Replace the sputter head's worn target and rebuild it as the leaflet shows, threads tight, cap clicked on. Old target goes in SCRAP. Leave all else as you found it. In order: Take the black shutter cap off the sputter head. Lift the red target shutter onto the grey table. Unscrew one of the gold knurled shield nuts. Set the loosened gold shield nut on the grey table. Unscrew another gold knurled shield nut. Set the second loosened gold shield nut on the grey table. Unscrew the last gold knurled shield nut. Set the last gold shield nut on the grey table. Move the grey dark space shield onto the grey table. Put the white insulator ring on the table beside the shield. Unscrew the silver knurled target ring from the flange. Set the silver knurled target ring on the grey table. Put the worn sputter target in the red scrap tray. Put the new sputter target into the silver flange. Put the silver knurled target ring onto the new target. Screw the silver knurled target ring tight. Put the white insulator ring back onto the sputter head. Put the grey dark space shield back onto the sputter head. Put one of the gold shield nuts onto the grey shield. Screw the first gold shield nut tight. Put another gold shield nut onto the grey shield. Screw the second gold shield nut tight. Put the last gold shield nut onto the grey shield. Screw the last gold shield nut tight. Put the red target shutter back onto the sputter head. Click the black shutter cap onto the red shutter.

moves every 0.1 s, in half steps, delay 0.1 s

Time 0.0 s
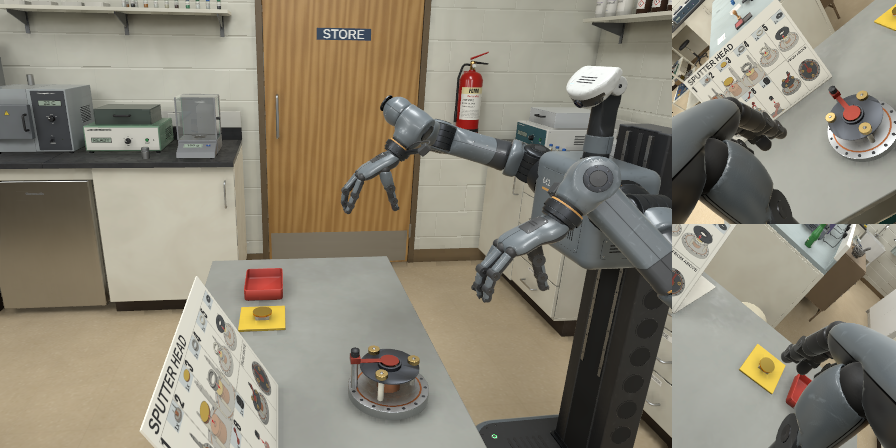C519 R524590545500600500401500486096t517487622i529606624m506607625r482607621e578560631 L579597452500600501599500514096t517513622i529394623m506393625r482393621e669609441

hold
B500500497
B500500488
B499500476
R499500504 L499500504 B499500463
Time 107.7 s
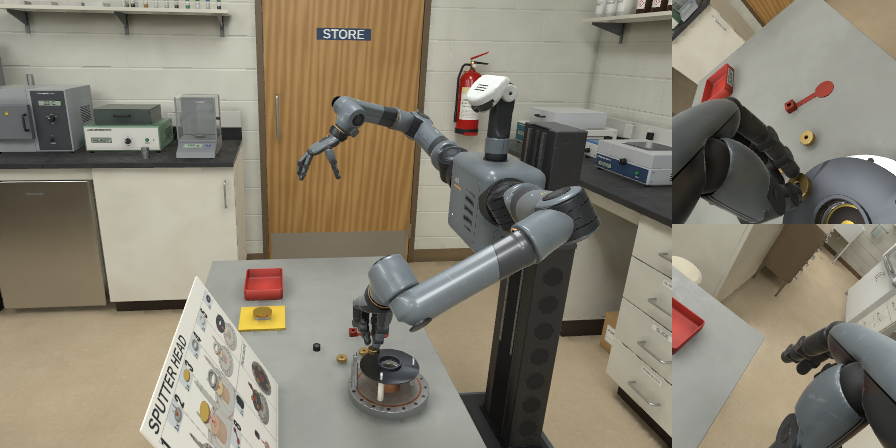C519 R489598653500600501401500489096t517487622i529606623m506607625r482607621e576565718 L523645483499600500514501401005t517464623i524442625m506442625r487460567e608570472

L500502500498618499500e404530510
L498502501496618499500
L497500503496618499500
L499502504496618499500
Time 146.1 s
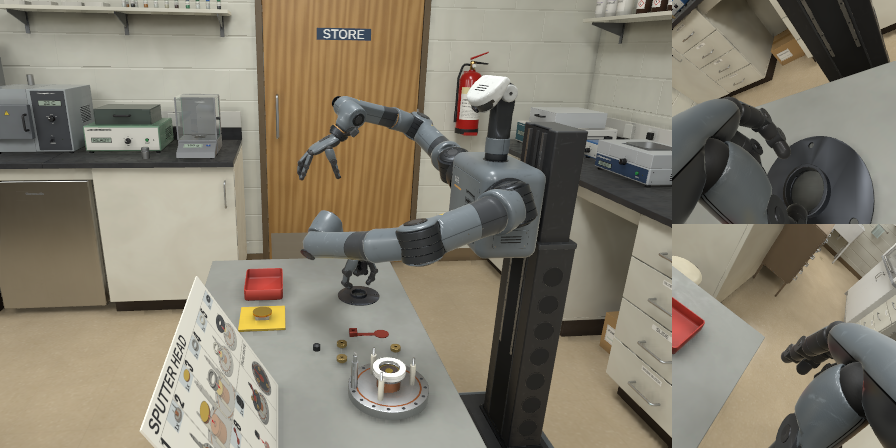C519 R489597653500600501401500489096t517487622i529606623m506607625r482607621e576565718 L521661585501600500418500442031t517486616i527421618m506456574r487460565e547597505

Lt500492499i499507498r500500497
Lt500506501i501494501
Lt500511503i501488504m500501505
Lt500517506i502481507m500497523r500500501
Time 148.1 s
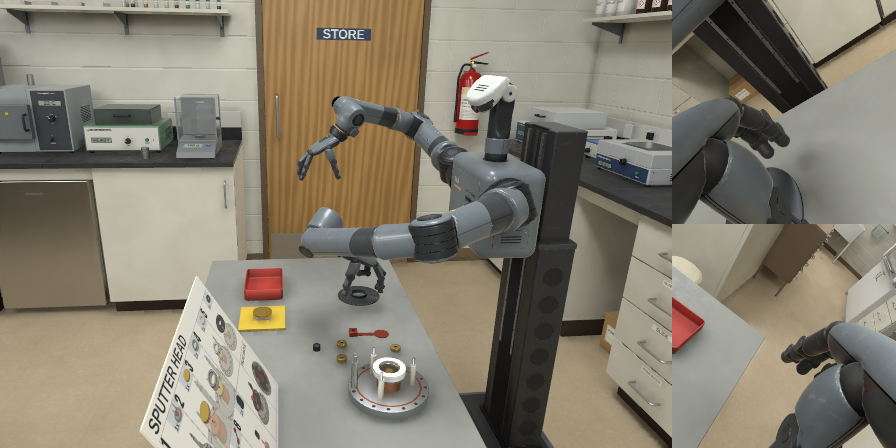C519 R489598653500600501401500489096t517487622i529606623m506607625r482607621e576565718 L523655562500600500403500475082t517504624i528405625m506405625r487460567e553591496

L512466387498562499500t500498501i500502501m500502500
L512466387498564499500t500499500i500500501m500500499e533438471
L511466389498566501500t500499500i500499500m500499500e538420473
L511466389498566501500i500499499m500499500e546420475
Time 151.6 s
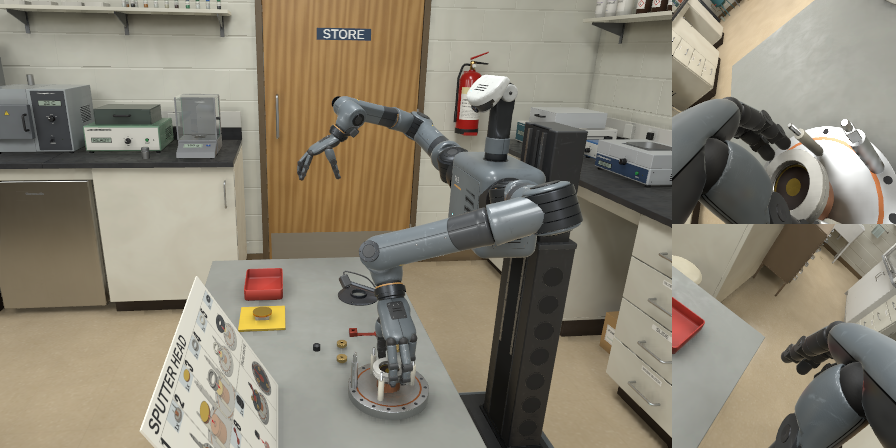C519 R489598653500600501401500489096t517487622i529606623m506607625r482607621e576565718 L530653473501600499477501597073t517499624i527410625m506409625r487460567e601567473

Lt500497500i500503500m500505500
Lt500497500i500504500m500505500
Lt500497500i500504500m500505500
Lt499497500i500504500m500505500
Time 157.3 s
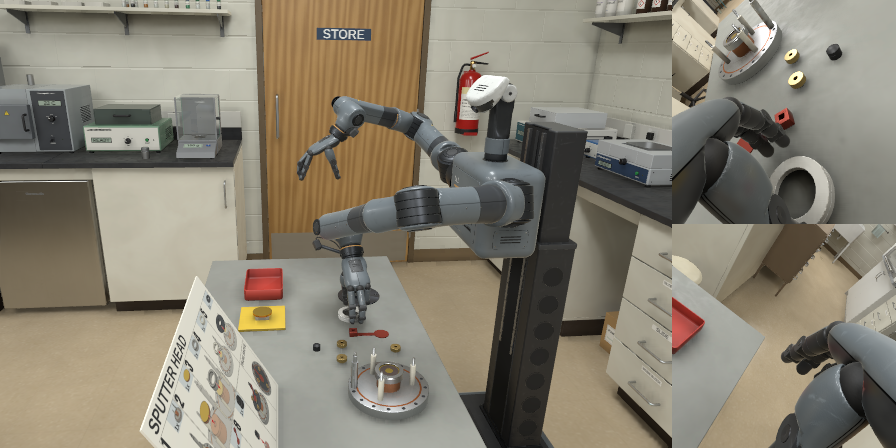C519 R489598653500600501401500489096t517487622i529606623m506607625r482607621e576565718 L514663551500600500477500597081t517501623i528406625m506402625r487460566e545579507

L514448440499528502500m500503499
L521452414499536502500
L523454399500544500500
L523454392500550500500
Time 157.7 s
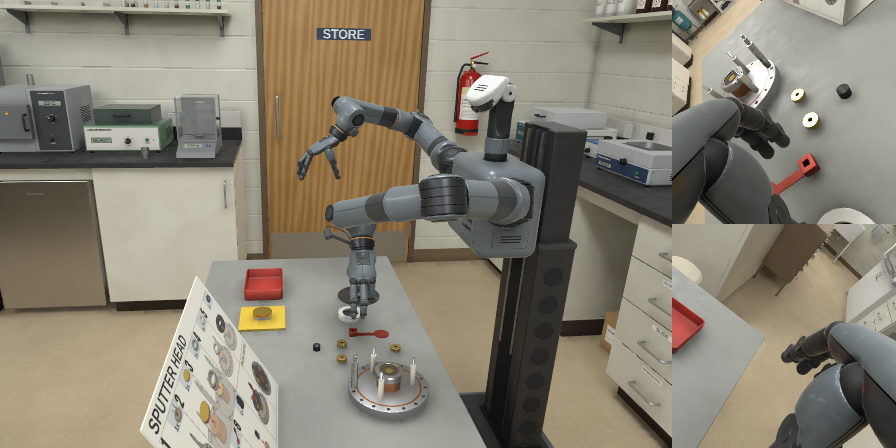C519 R489598653500600500401500489096t517487622i529606623m506607625r482607621e576565718 L517652537500600500500500600079t517501623i528406625m506405625r487460566e556570495

L523452390499552502500
L526450389498554501500
L526456387498554499500
L527466385498554499500
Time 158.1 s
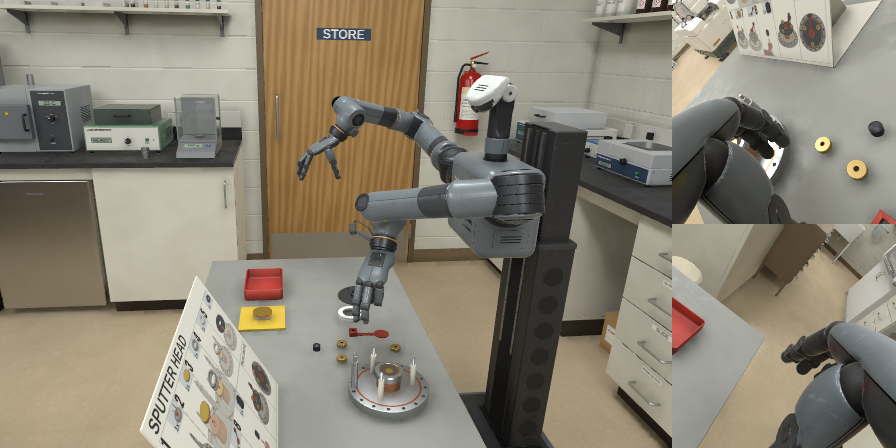C519 R489598653500600500401500489096t517487622i529606623m506607625r482607621e576565718 L522642513500600500539500592079t517501623i528406625m506406624r487460566e586563478

L527478383499552502500
L525488384499550502500
L525494393498542501500e621522520
L521498406498534501500e587520521
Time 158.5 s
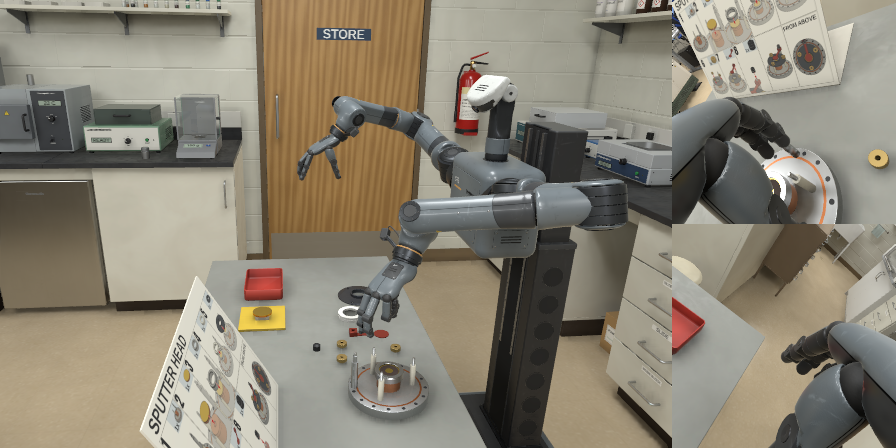C519 R489597653500600501401500489096t517487622i529606623m506607625r482607621e576565718 L527638489500600500571499571079t517501623i528406625m506406624r487460566e623565475

L516498426499526502500e559514518
L512500441500518500500
L506498462500510500500
L505500483500504500500
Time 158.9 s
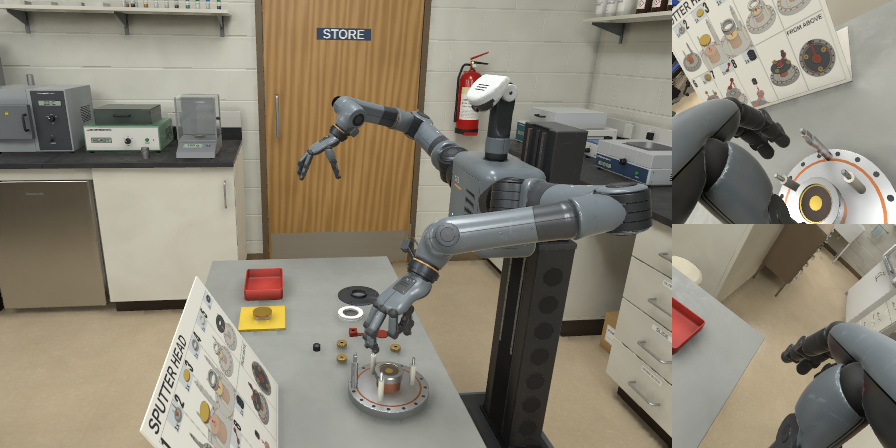C519 R489597653500600501401500489096t517487622i529606623m506607625r482607621e576565718 L530638474500600500582500557079t517501623i528406625m506406624r487460566e637568479

hold
hold
hold
L500506500t500493500i499506500m500506500
L500510500t500487500i499511500m500511500
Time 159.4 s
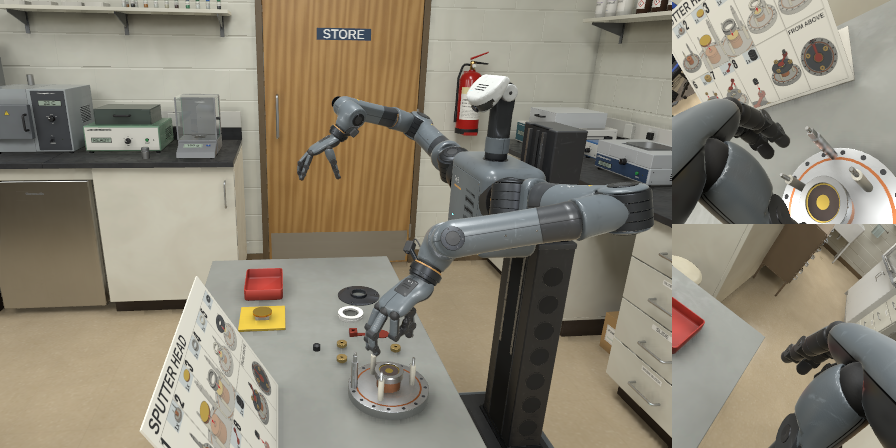C519 R489598653500600501401500489096t517487622i529606623m506607625r482607621e576565718 L530638473500600500583500556079t517501623i528406625m506406624r487460566e638568479

L500514500t500487500i499512500m500512500
L499514502498500499500t500488500i499512500m500512500
L499516502t500489500i499512500m500512500
L500516500t500490500i499511500m500512500
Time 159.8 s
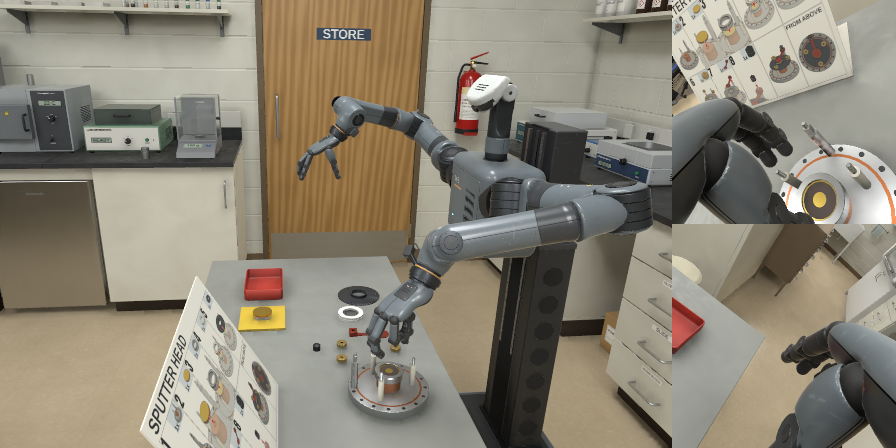C519 R489598653500600501401500489096t517487622i529606623m506607625r482607621e576565718 L530640473500600500583500556053t517488623i527419625m506418625r487460566e637568479

L500518500t500492500i500505500m500505500
L502520501498500499500t500498500i500503500m500504500
L500520500t500498500
L500518500i500503500
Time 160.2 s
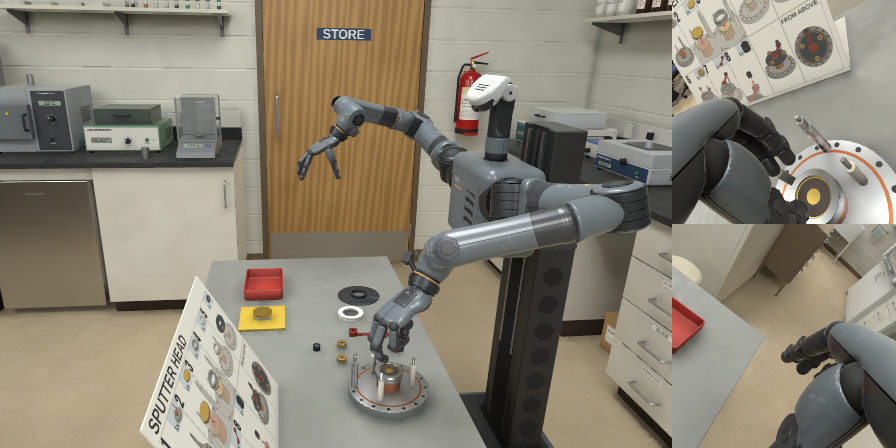C519 R489598653500600501401500489096t517487622i529606623m506607625r482607621e576565718 L530644473501600499583500556033t517478623i526428625m506428625r487460566e636568478

L500516500t501490498i499507499m500506498r500500498
L500514500t500498500i500501500m500501500r500500501
L500514500t500501500i500498500m500499500r500500501
L500512500t499504501m500497501r500500501
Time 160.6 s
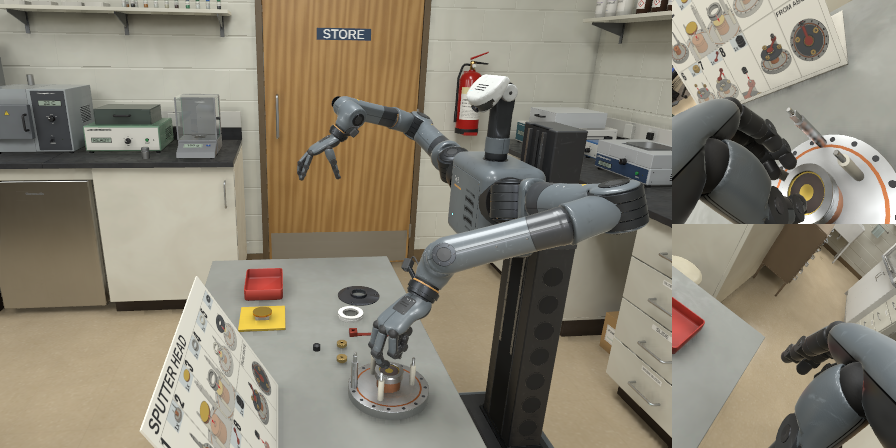C519 R489598653500600501401500489096t517487622i529606623m506607625r482607621e576565718 L530648473501600499583500556023t518472623i525433624m506433624r487460566e634567478

L500512500
L500510500
L500508500
L500506500
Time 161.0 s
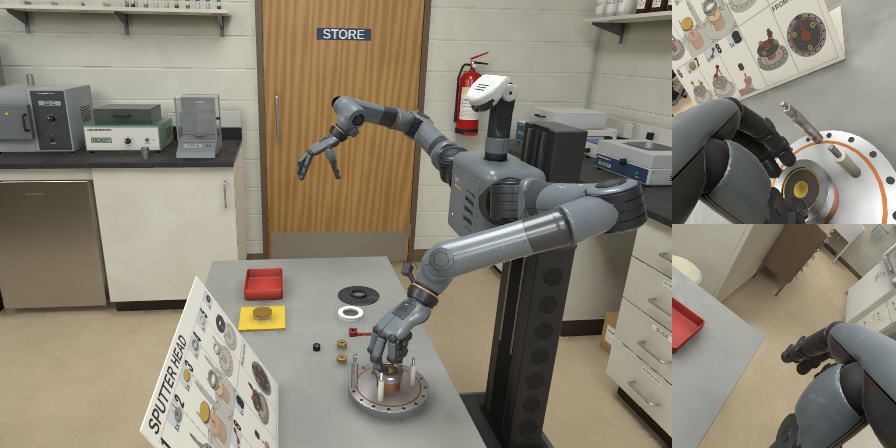C519 R489598653500600501401500489096t517487622i529606623m506607625r482607621e576565718 L530651473501600499583500556030t517476624i526430625m506430624r487460567e633567477

L501510498502498501500
L501512498
L500512500502494501500
L502514501502486501500
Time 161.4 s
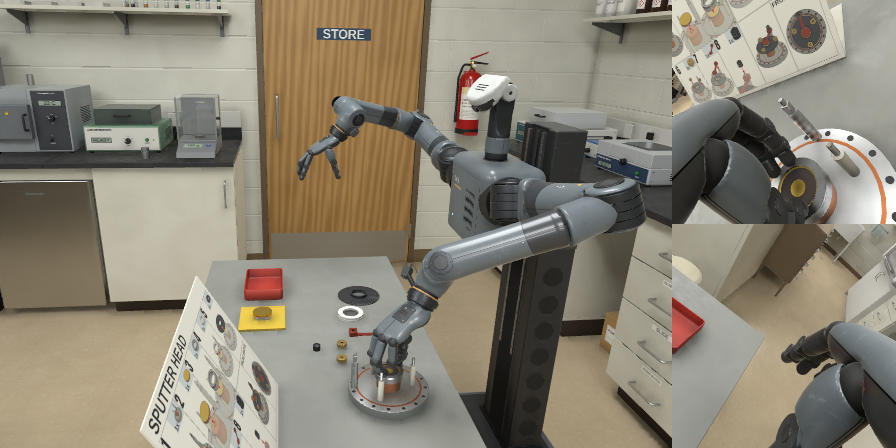C519 R489597654500600501401500489096t517487622i529606623m506607625r482607621e576565718 L530652473500600500582500557030t516477623i526430625m506430624r487460567e632567477

L502516501500464500500
L500516500501440498500t502500500
L503516497501414498500t503501501
L503516497502398499500t503502501m500496501
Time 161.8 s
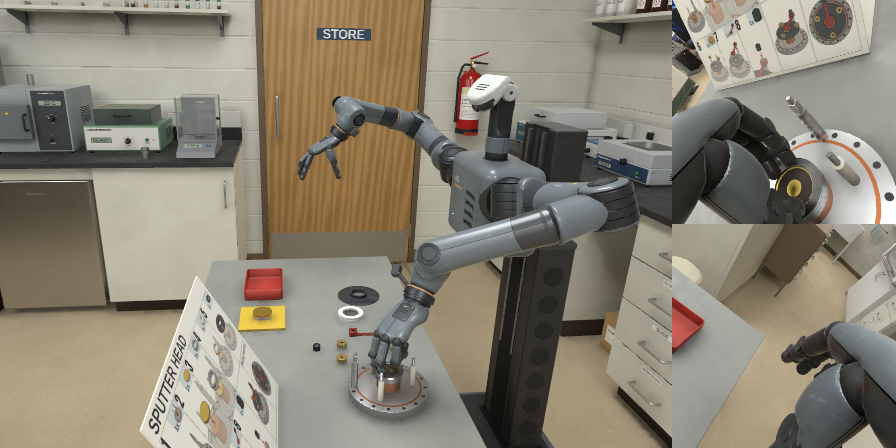C519 R489598654500600500401500489096t517487622i529606623m506607625r482607621e576565718 L530652474500600500565500576027t515475623i526429625m506433624r487460567e627566475

L501516498503392497500t502502501i500501500
L502516499501392496500m500497501
L502516501501392496500e391498506
L502516501501392496500t502502500m500496501
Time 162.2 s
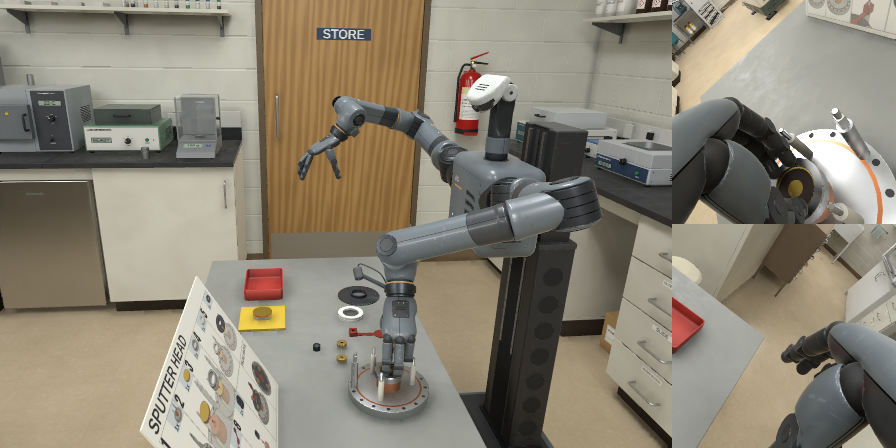C519 R489598654500600501401500489096t517487622i529606623m506607625r482607621e576565718 L530652473499600500494500600029t517476624i526430624m506432624r487460567e607565473

L502516501503392497500
L502516501503392497500
L501516502505392497500i500500501
L501516502505392497500t500501500
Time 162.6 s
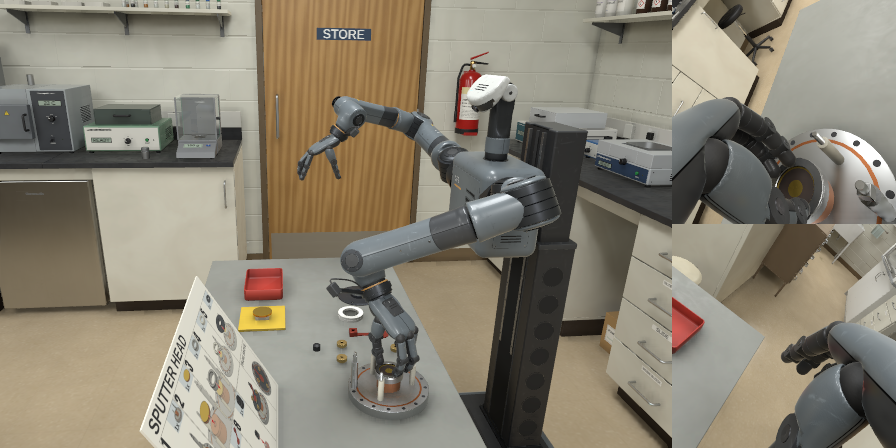C519 R489598654500600500401500489096t517487622i529606623m506607625r482607621e576565718 L530652472499600499424500565031t518477624i526430624m506431624r487460567e590566475

L499516504504392499500t499499500i500499501m500498501e472520505
L500516506504392499500t499493499i500501500m500502500r500500499
L502514507504392501500t498499500i500499500m500497501r500499500
L499514502503392503500r500500501
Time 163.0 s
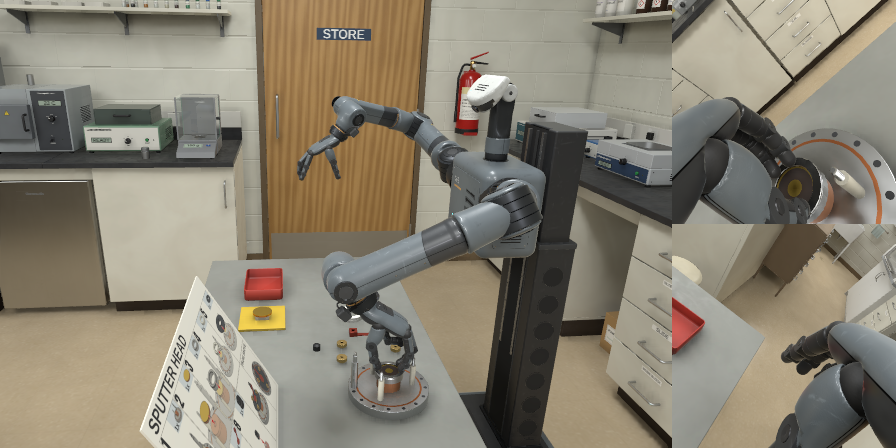C519 R489598653500600501401500489096t517487622i529606623m506607625r482607621e576565718 L531652473501600498400501490030t518476623i526430624m506431624r487460567e584570476

L499514498503392503500r500500501
L499512498504392501500i500499501
L499512498502392501500
L499512498502392501500t500502501
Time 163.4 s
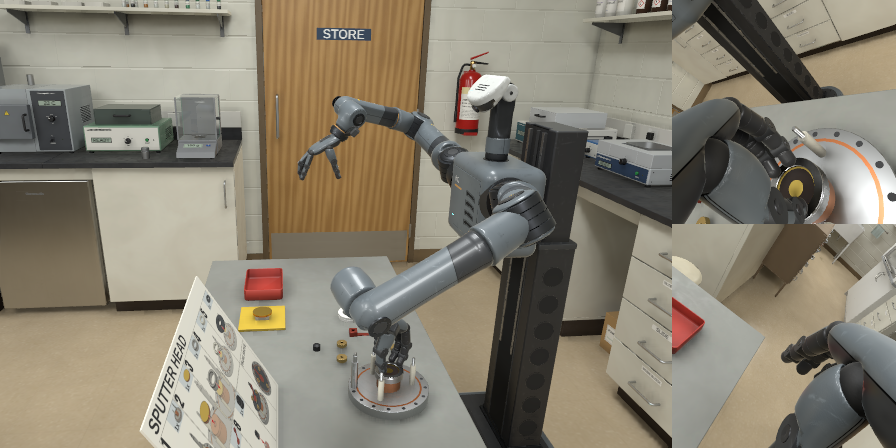C519 R489597654500600500401500489096t517487622i529606623m506607625r482607621e576565718 L531652473501600499438500422029t517475623i526430624m506430624r487460567e590573474

L499512496501392502500
L499514496501392502500
L499514496502392501500t499503501
L499514496502392501500t499503500i500498501
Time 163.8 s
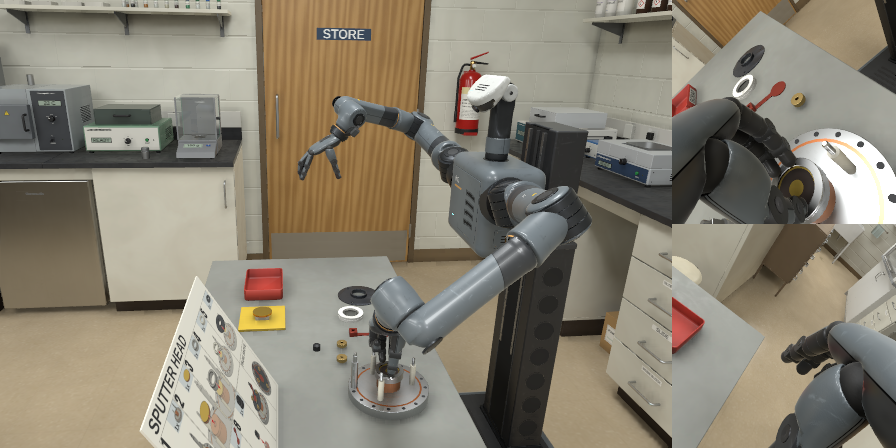C519 R489597654500600500401500489096t517487622i529606623m506607625r482607621e576565718 L531652474500600499513499401029t517475624i526430625m506430625r487460567e606570472

L499516498502390501500t500504500
L501516498502392501500t500504500e580482519
L503516497502402501500t500504500i500498500e565486520
L503516497502410501500i500497500e545484518
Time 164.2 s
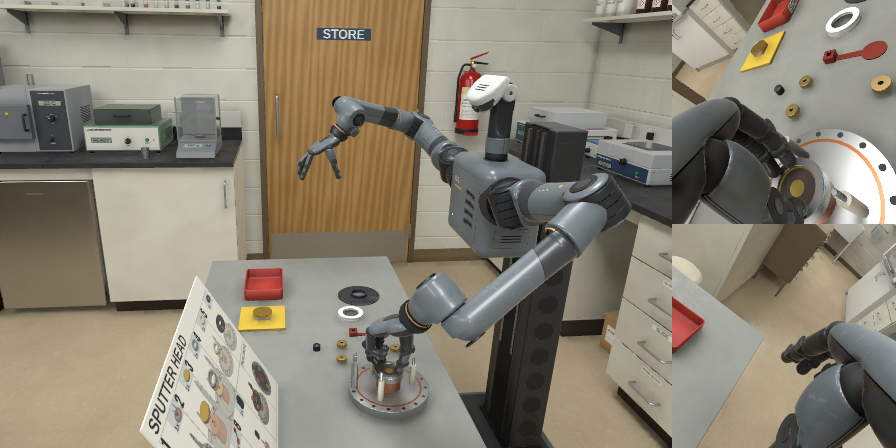C519 R489598654500600500401500489096t517487622i529606623m506607625r482607621e576565718 L530652474500600499580499441029t516476623i525431625m506430625r487460567e624565475

L501510498502432501500t501503501
L501500498500466500500t501504501
L500496500i500498500
L502496501i500501500
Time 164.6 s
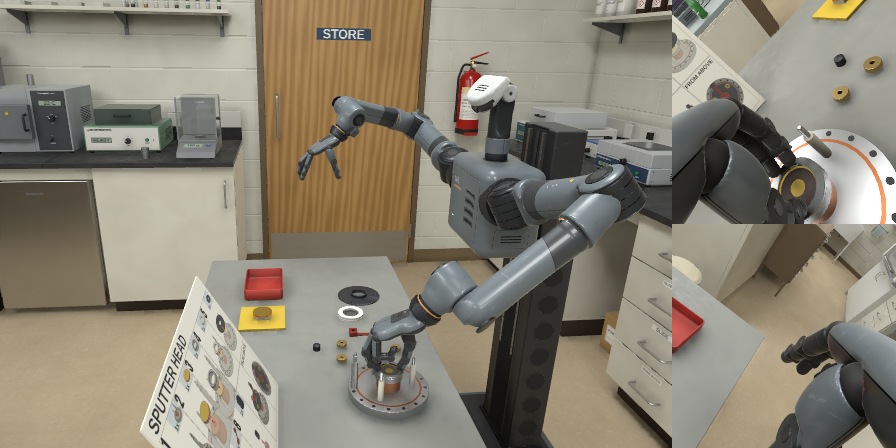C519 R489598653500600501401500489096t517487622i529606623m506607625r482607621e576565718 L530652474501600500599499485033t517478624i526429625m506429625r487460567e631561478

Lt500501501
Lt500498500
Lt500497500
L498500499500512500500
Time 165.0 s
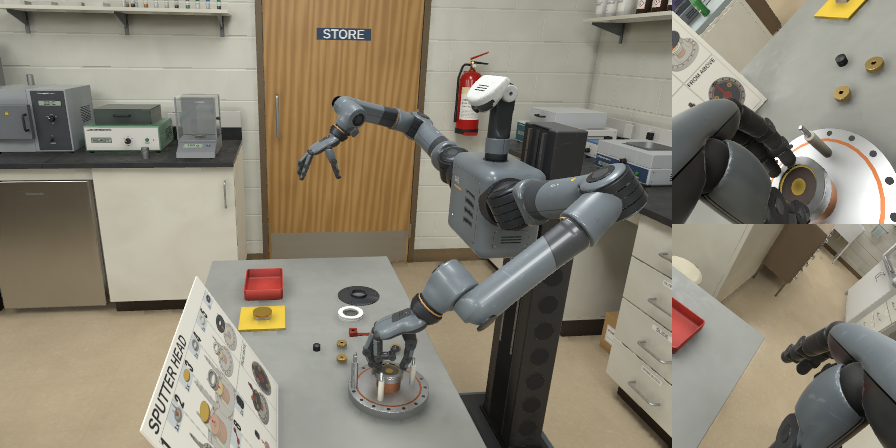C519 R489597653500600501401500489096t517487622i529606623m506607625r482607621e576565718 L531652474500600500599500485034t517479624i526430625m506429625r487460567e631561478

L500500500500534500500
L500500500500562500500
L500500500500590500500
L498500501500606500500
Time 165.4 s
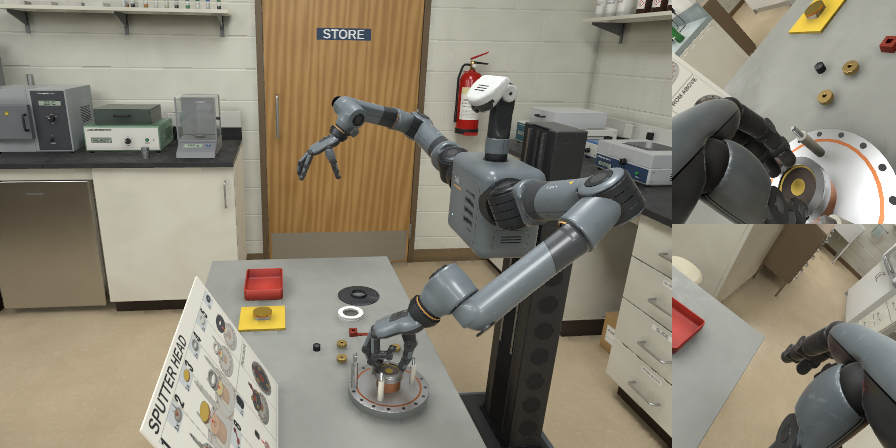C519 R489597653500600501401500489096t517487622i529606623m506607625r482607621e576565718 L531652474500600500592500461031t517477624i526430625m506429625r487460567e629564477

L498500499500610500500
L498500499498610499500
L500500500498610499500
L499500502498610499500e405518497
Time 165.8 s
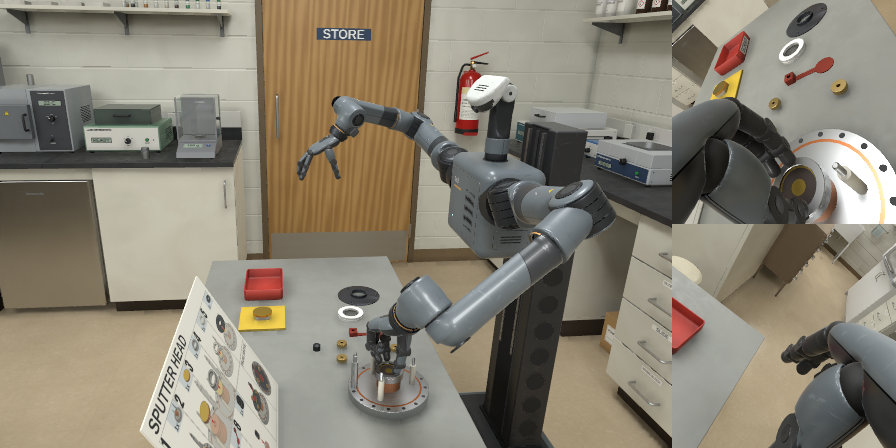C519 R489598653500600501401500489096t517487622i529606623m506607625r482607621e576565718 L531651473500600500535500406031t517477624i526430625m506429625r487460567e613568472

L499502502498610499500
L499500502496612499500
L501504502497612497500
L499502502496610499500
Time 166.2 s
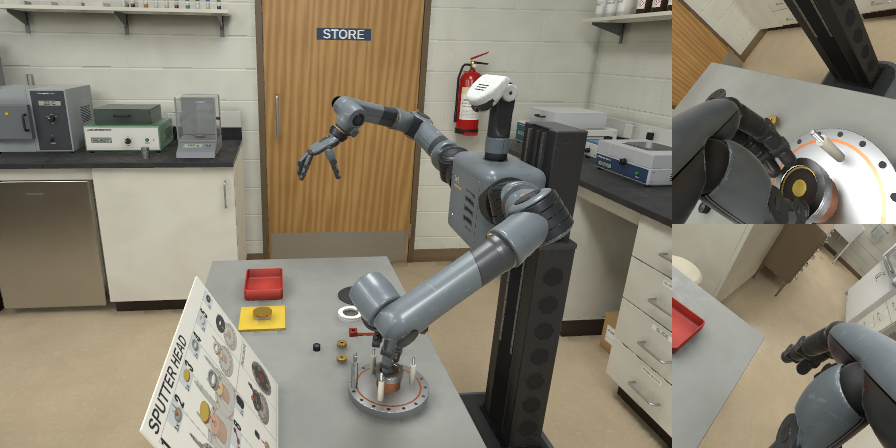C519 R489598653500600501401500489096t517487622i529606623m506607625r482607621e576565718 L531651473499600500455500411031t517477624i526430625m506430625r487460567e595572473

L500502500496610499500e457492515
L502502501496610499500
L502500501496610499500
L502500501496610501500
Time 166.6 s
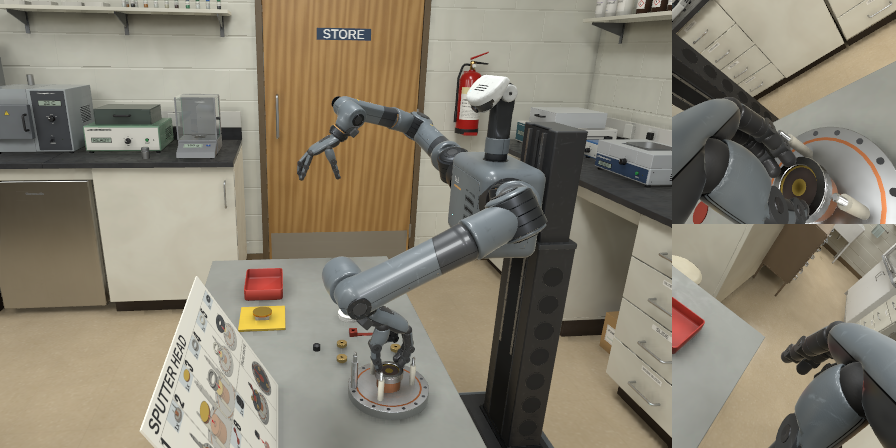C519 R489598653500600501401500489096t517487622i529606623m506607625r482607621e576565718 L531651473500600501404500473031t517477624i526430625m506430625r487460567e585571475

L501502498498612501500
L502502494496612501500m500499500e528478497
L503502495496610501500
L501500498498610501500
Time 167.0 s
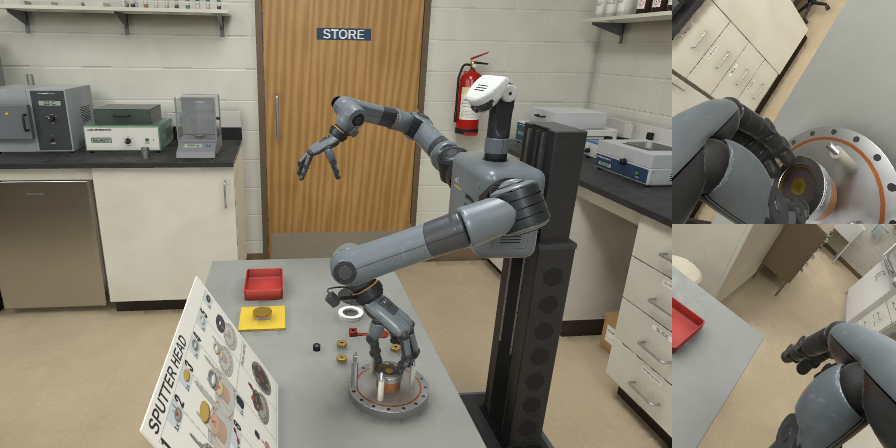C519 R489598653500600501401500489096t517487622i529606623m506607625r482607621e576565718 L530651473500600501415500553031t517477624i526430625m506430625r487460567e588567475

L500500500498610501500
L500500500498610501500
L500500500499610502500
L500500500499610502500
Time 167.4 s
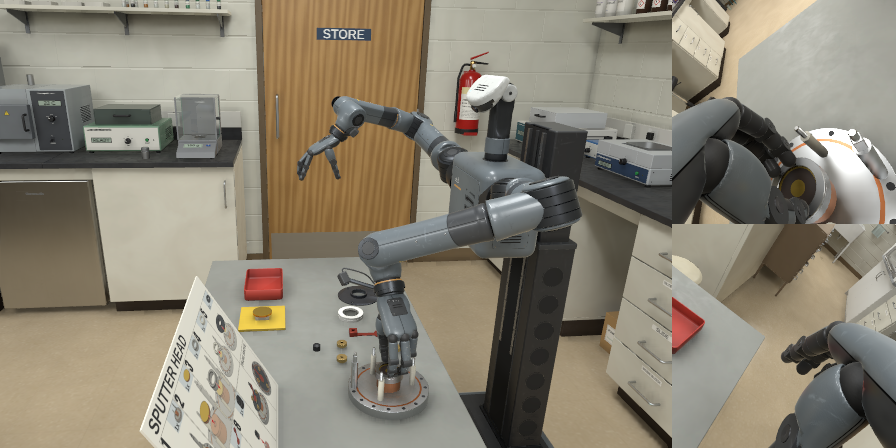C519 R489598653500600501401500489096t517487622i529606623m506607625r482607621e576565718 L530651473501600500481500598031t517477624i526430625m506430625r487460567e603565473

L501498498499610504500
L501502498499586504500e590510512
L501508498499542504500
L498512501501508502500
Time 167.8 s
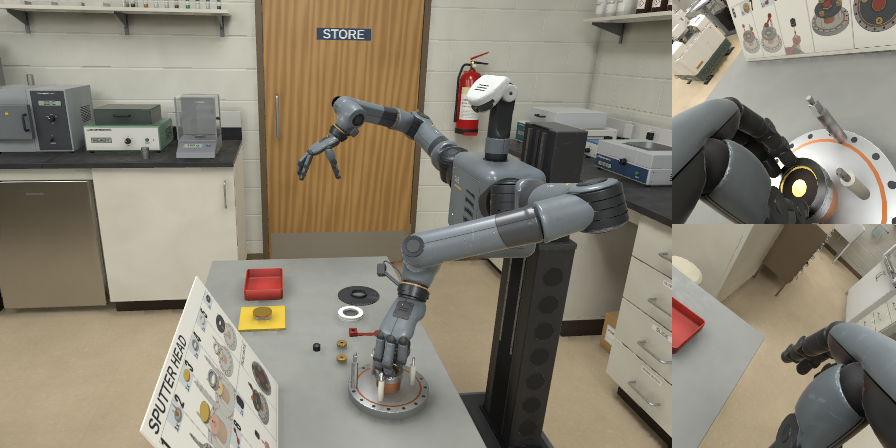C519 R489597653500600501401500489096t517487622i529606623m506607625r482607621e576565718 L531651473501600500554500584031t517477624i526430625m506430625r487460567e624566475

L500516500502492501500
L501516498501474498500
L501516498501450498500t501501500
L499518498502424499500
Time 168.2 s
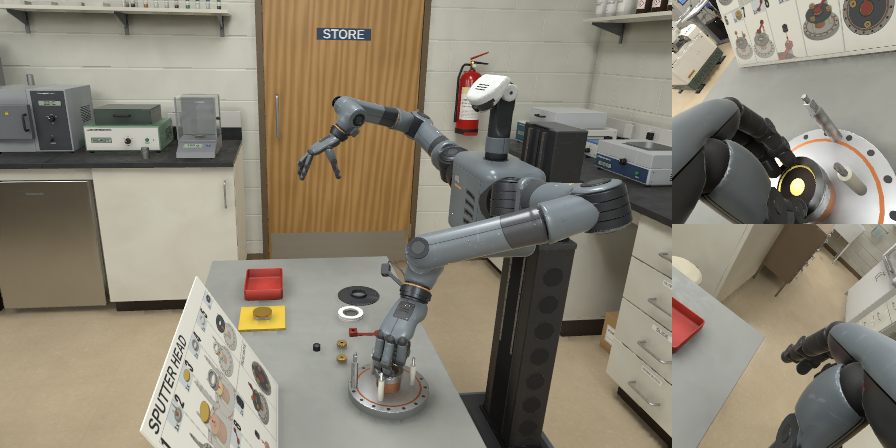C519 R489598654500600500401500489096t517487622i529606623m506607625r482607621e576565718 L531652473500600500551500586030t516476624i526430625m506430624r487460567e623566474

L500516500502404499500
L500516500501394498500t502500500
L500516500501390496500
L500516500503388497500
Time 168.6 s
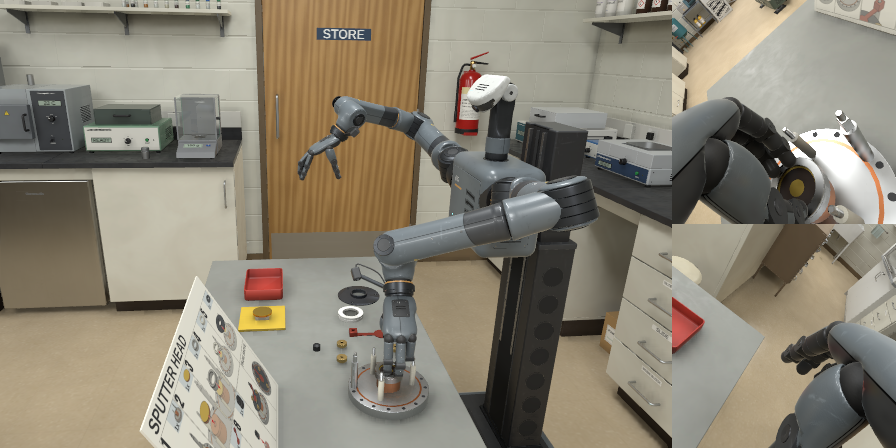C519 R489598654500600501401500489096t517487622i529606623m506607625r482607621e576565718 L530651473499600500489500599030t516477624i526431624m506430624r487460567e605565473

L500516500502388499500t502499500m500499501e418510513
L499516502502390499500i500498501e434512513
L499516502502390499500
L499516502504390499500
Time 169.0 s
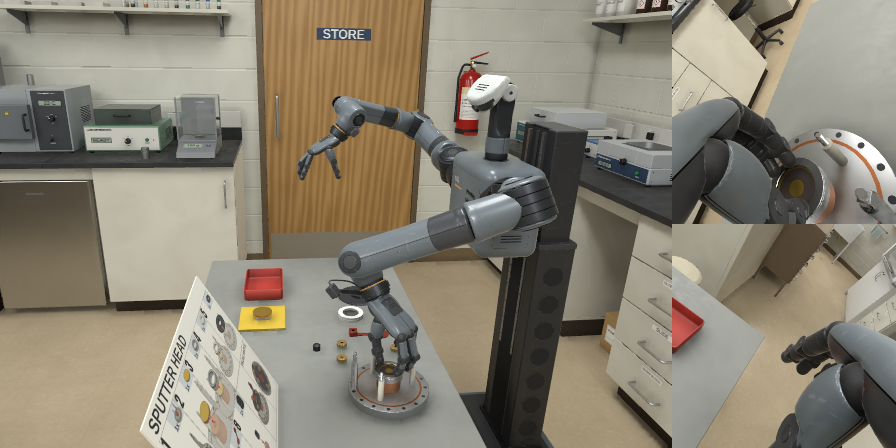C519 R489598654500600501401500489096t517487622i529606623m506607625r482607621e576565718 L531651473500600499420500560030t518477624i526431624m506430624r487460567e589566476

L499516502504390499500t500499500i500498501
L503516505504388499500t499500500
L501516502503388503500
L500514500501390502500i500497501
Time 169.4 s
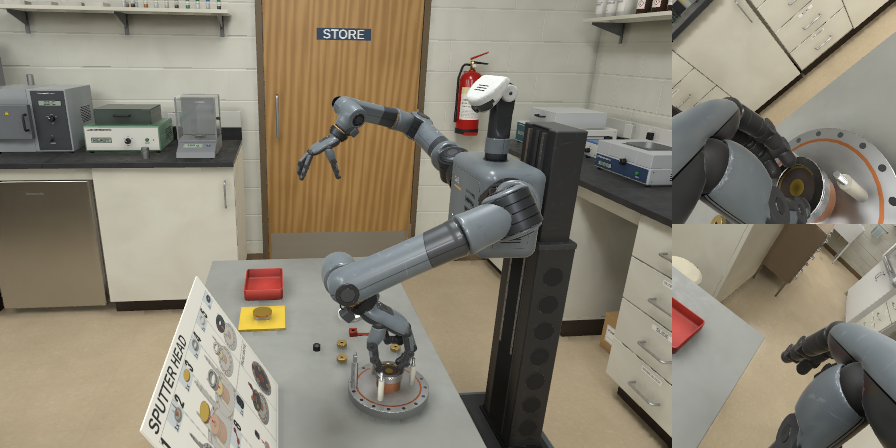C519 R489598654500600500401500489096t517487622i529606623m506607625r482607621e576565718 L531651473501600499401501483030t519477624i526431625m506431625r487460567e584571476

L499514496502390501500t499500500m500498500e532506488
L499514496504388501500
L499514496502388501500i500495500
L499514496502390501500m500501500
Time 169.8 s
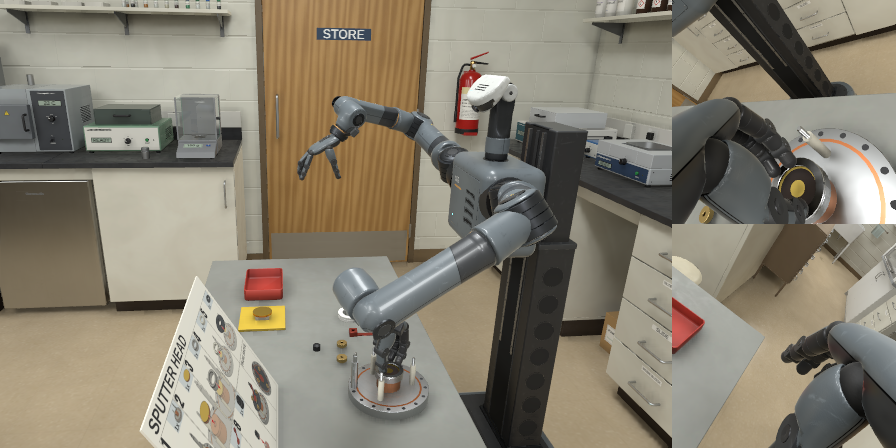C519 R489598654500600500401500489096t517487622i529606623m506607625r482607621e576565718 L531652473500600500445500417030t517476623i525431625m506429625r487460567e591573473

L501514496502390501500
L501514496502388501500i500496501
L503514497502388501500
L501514498502388499500
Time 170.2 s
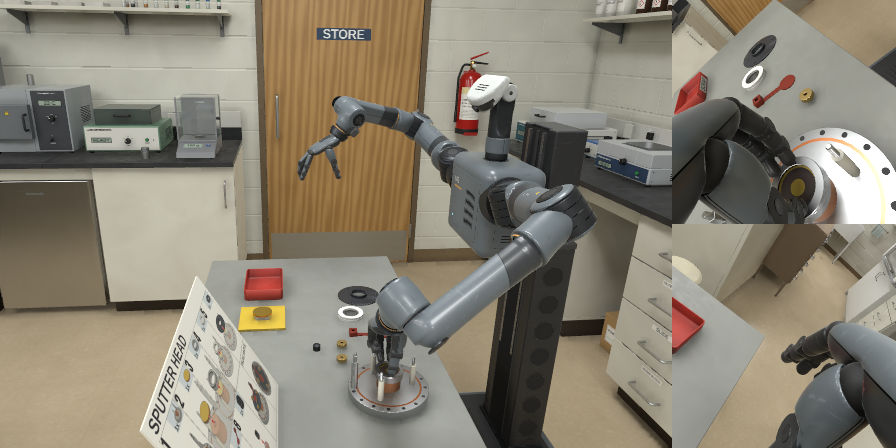C519 R489598654500600500401500489096t517487622i529606623m506607625r482607621e576565718 L531652474500600499522499402029t515476623i526429624m506431624r487460567e609569472

L501514498502388499500t501502501i500498501
L501514498502396499500e571484519
L502514499504408501500i500498501
L501514498504418501500
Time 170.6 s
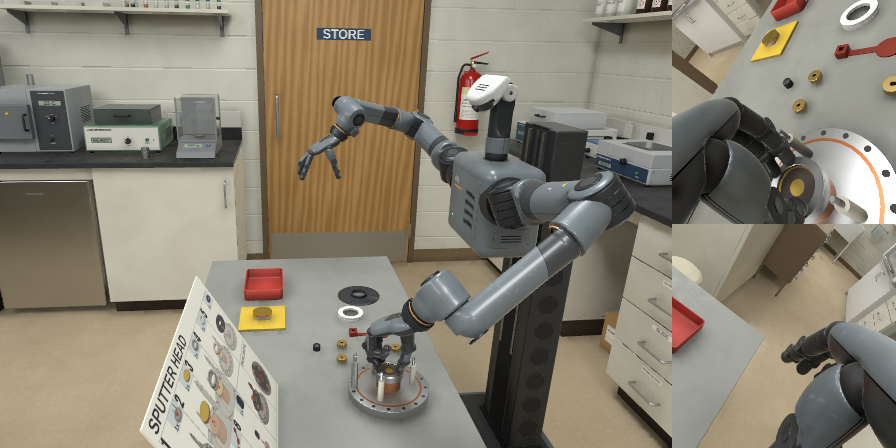C519 R489597654500600500401500489096t517487622i529606623m506607625r482607621e576565718 L531652474500600499585499448030t516476624i526429625m506430625r487460567e626564476

L502508499502444501500t502502500
L500498500502476501500i500501500
L500496500
Lt500501500i500502499
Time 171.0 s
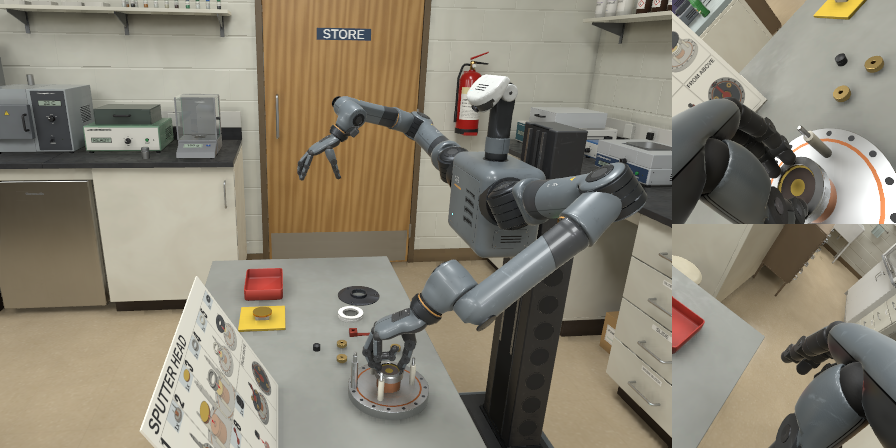C519 R489598653500600501401500489096t517487622i529606623m506607625r482607621e576565718 L531652474500600500599500486032t518478624i526428625m506430625r487460567e631561479

L500498500500498500500t499499500
hold
hold
L500500500500524500500
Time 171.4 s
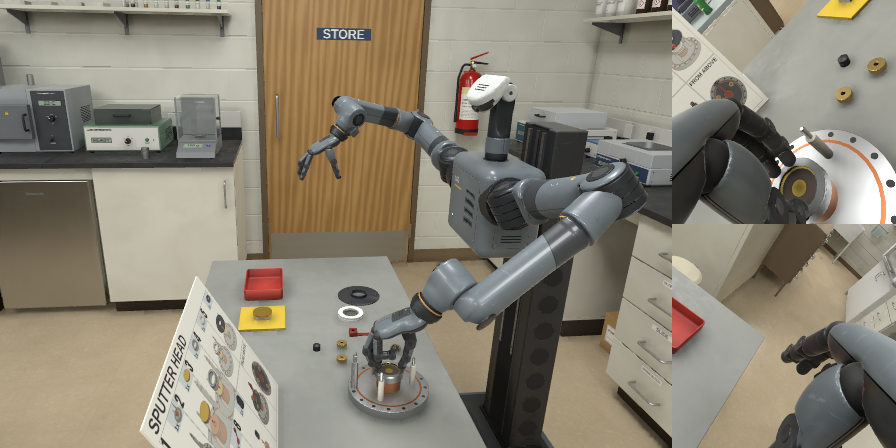C519 R489597653500600501401500489096t517487622i529606623m506607625r482607621e576565718 L531652474500600500599500487031t517477624i526430624m506430625r487460567e631560479

L500500500500550500500
L500500500500578500500
L500502500500598500500
L498502499500608500500
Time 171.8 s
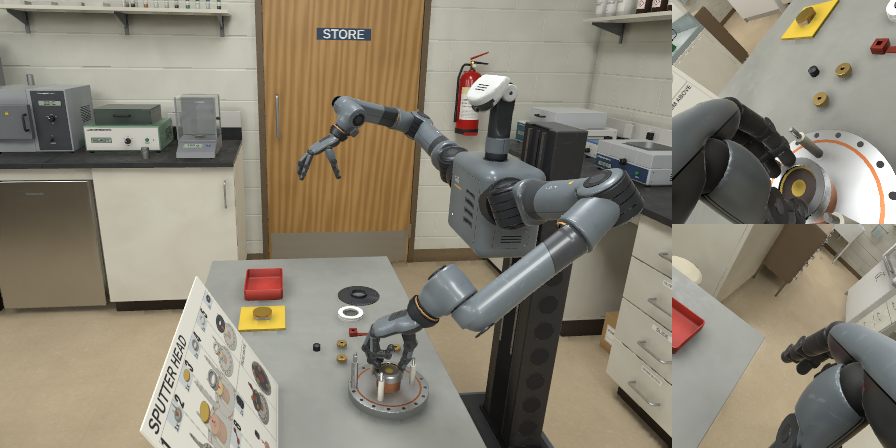C519 R489597653500600501401500489096t517487622i529606623m506607625r482607621e576565718 L531651474500600500589499454031t517477624i526430624m506430625r487460567e628564476

L498500499498610499500
L500500500498612499500
L500500500498612499500
L500500500498610499500e407520500
